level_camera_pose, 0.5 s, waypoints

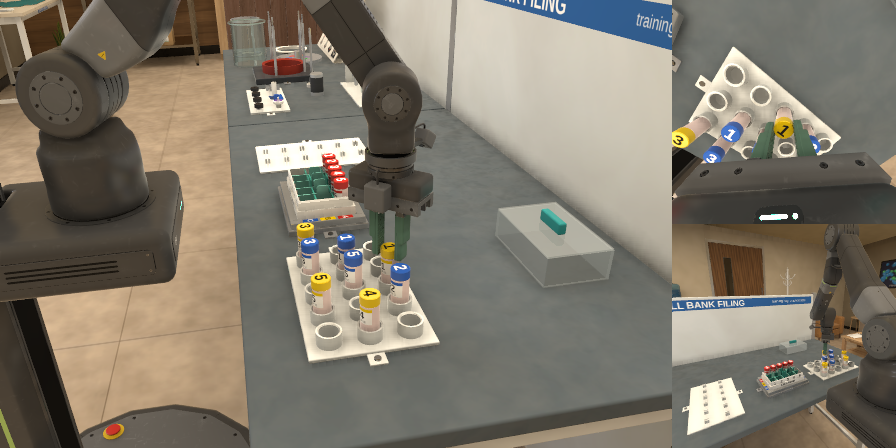R 65 423 745, 0 100 0, 82 0 -57, 26. Base. Camera 502, -1 46 89, 100 3 0
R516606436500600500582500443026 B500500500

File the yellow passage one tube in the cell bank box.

R515585440500600500582500443021
